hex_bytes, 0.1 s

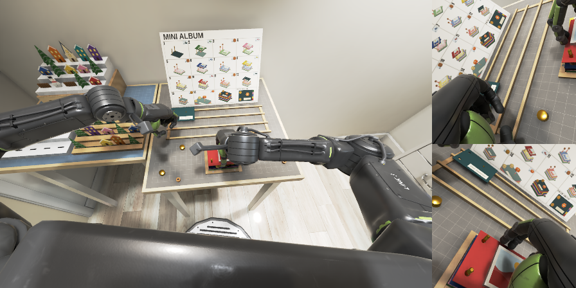R 21 487 285, -7 100 -1, -9 0 100, 73, tips 15 3 125, 24 91 126, 6 91 126, -10 42 56, -22 41 51. L -172 449 350, 0 100 0, -63 0 -77, 9, tips 17 -30 106, 18 -64 108, 6 -43 74, -10 -40 66, -22 -39 59. Base. Head 5 57. Camera 548, 0 84 55, 100 0 0

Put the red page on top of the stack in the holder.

7C68477988047FD7C93A68008008008008008008008008008037F28117FE7F980D800800800800800800E7C800800800800800800800800800800800800800800800800800800800800
